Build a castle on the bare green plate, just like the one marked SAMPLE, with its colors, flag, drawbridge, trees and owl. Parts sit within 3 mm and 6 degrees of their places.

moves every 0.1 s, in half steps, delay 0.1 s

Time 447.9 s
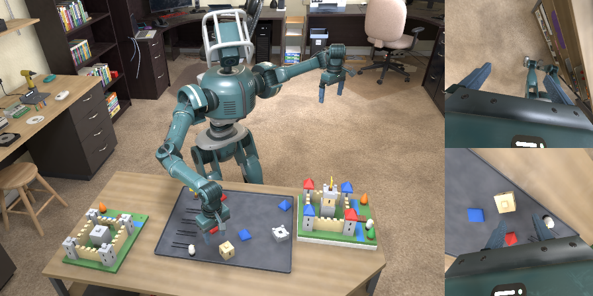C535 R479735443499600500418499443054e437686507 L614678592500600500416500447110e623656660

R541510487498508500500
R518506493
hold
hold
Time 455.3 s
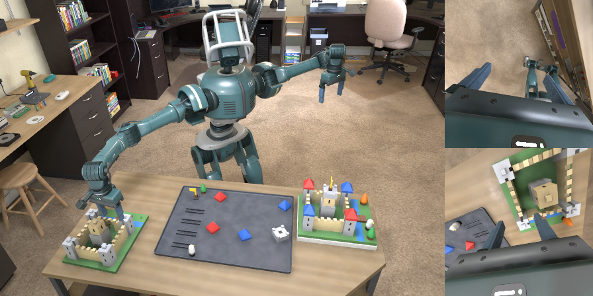C535 R390716459500600506408498538062e395674529 L614678592500600500416500447110e623656659

R642524503512522492500
R642522503512522492500
R640522502512524492500
R640522502512524492500
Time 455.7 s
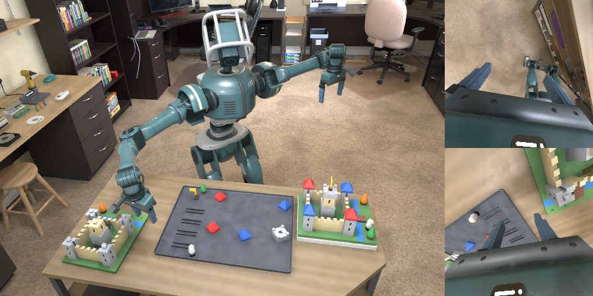C535 R420721459506599513415498553062e400678524 L614678592500600500416500447110e623656659

R640522500510522492500
R640520500510522492500
R640520500510522492500
R640520500510524492500
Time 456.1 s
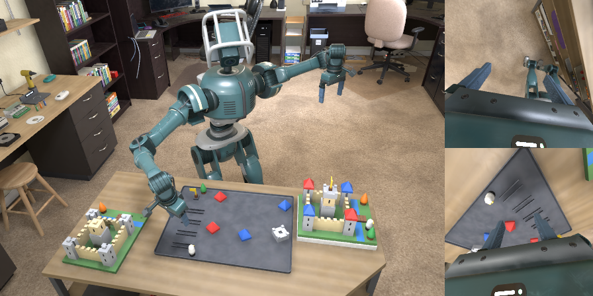C535 R449725459514597519425498566062e412684516 L614678592500600500416500447110e623656659

R640520500508524491500
R640520500506522489500
R638520500506522489500
R639520498506524489500
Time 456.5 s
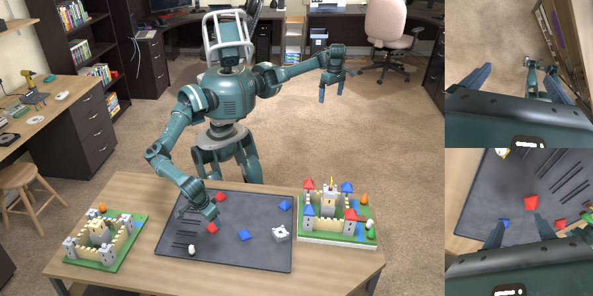C535 R479730460524595521437499578062e427689510 L614678592500600500416500447110e623656659

R641520498506524489500
R641520498506522489500
R641520498506522489500
R637520497504522489500
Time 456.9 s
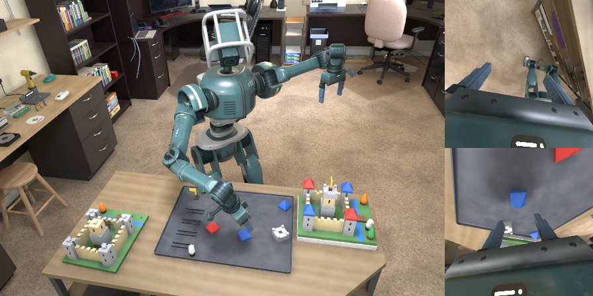C535 R509734459535591521451499587062e445693507 L614678592500600500416500447110e623656660

R629518498502522490500
R602520499501518492500
R567524499501512494500
R535520497
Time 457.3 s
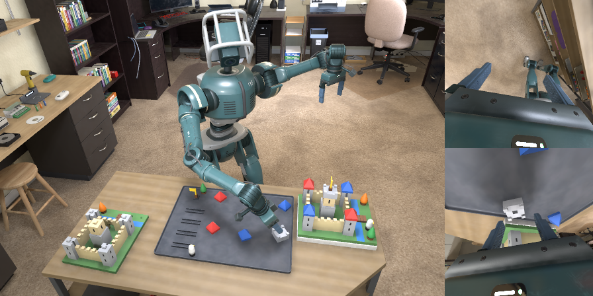C535 R535739459544588518465499594062e464693508 L614678592500600500416500447110e623656660

R513510496498502498500
hold
hold
R498502502
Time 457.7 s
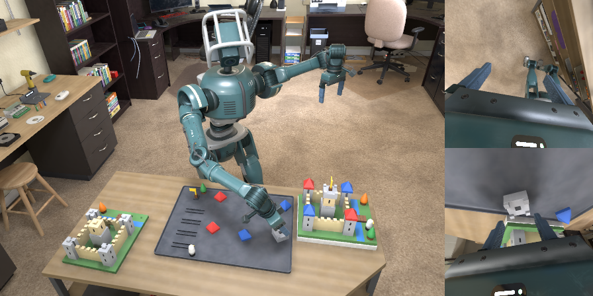C535 R539741459546587516467500595062e469693509 L614678592500600500415500447110e623656659

R495518503
R493534503500502500500
R496542501
R498540500500500500494
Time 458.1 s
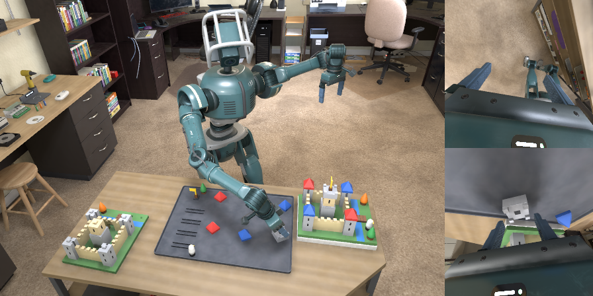C535 R539745459546587516468500595062e467695509 L614678592500600500416500447110e623656660

R500528500
R500516500500500500478
R500508500
hold
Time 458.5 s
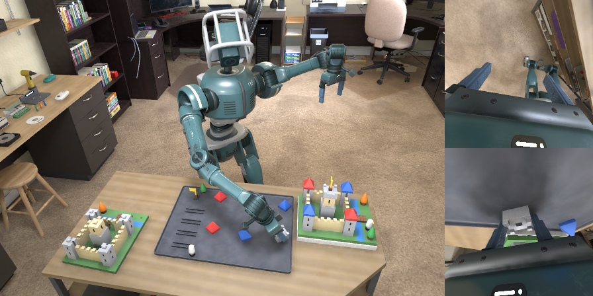C535 R538751459546587516468500595048e469697510 L614678592500600500416500447110e623656660

hold
R500498500
R498476502
R489450504500496500500
R457442510500482500500
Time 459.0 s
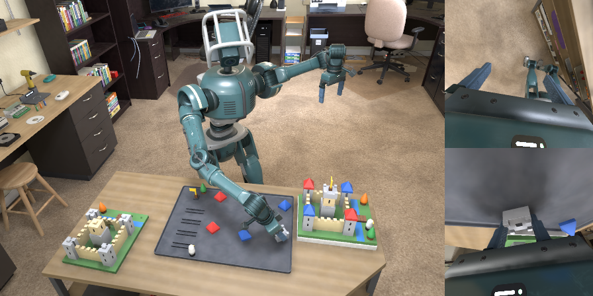C535 R538750459546587516468500595048e468697510 L614678592500600500416500447110e623656660

R422448516502466498500
R390454520502454498500
R375458523502446500500
R365466523500442500500
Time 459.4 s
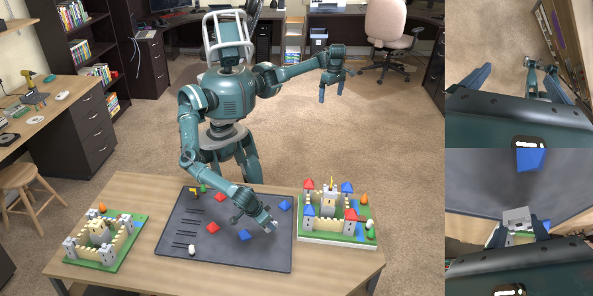C535 R524738462542587525449500586048e456694507 L614678592500600500416500447110e623656660

R361472523500440500500
R358478520502438500500
R357478516502438500500e439462501
R357478512502438500500e436446502
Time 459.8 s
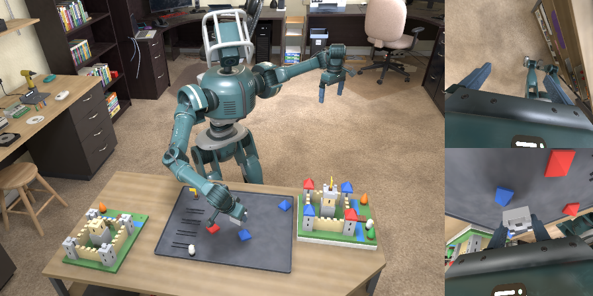C535 R496732467528587541418499557048e441691507 L614678592500600500416500447110e623656660

R358476510502440500500e438442506
R356478507502440500500e441440511
R357478503500442500500e447446510
R357478501500442500500e450444515 Le500500500
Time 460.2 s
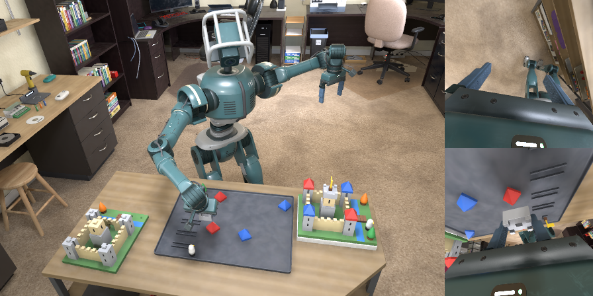C535 R466727469507586550401499517048e428679508 L614678592500600500416500447110e623656660

R358476499500440500500e454444518 Le500502498
R358476496500440502500e457450520
R359478492500440502500e457468524
R358478489500440500500e457480522
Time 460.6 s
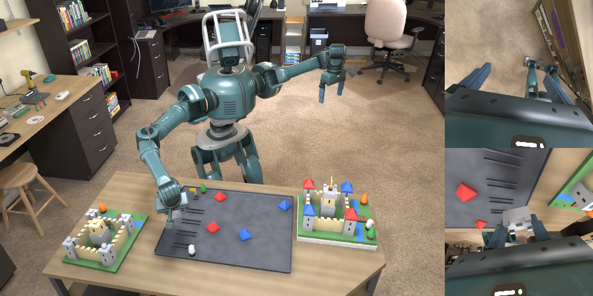C535 R436722469486586549403499474048e418668512 L614678592500600501416500447110e623656659

R358480487500440500500e454488528
R361478484500440502500
R361478480500440502500
R362478478500440502500
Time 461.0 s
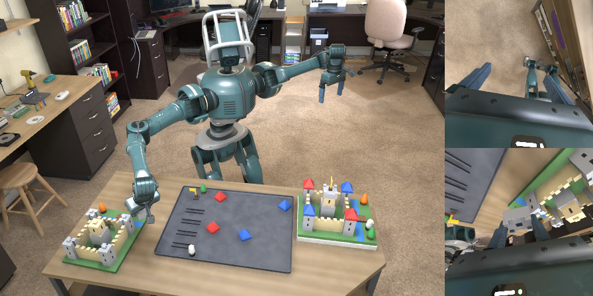C535 R406718467467586539423500436048e408665518 L614678592500600500415500447110e623656659

R362480476500440502500
R373484474500444502500
R387492474500450502500
R423508479500464502500
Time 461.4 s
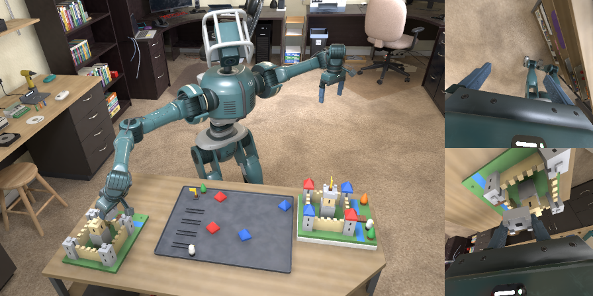C535 R378713462454586523456501410048e400666524 L614678592500600500415500447110e623656659

R456520487498480502500
R483516493498490502500
R494506497
hold
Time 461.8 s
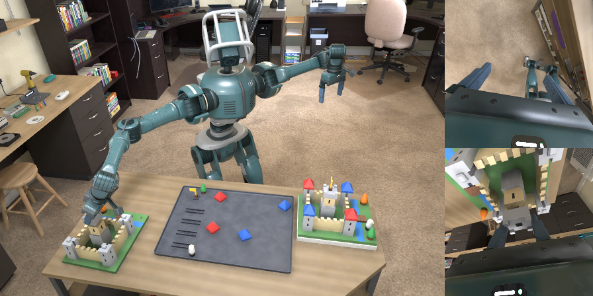C535 R367716460450585515473501404048e398667526 L614678592500600500416500447110e623656659

hold
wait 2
R502500498
R506502499
R508506500498500500500
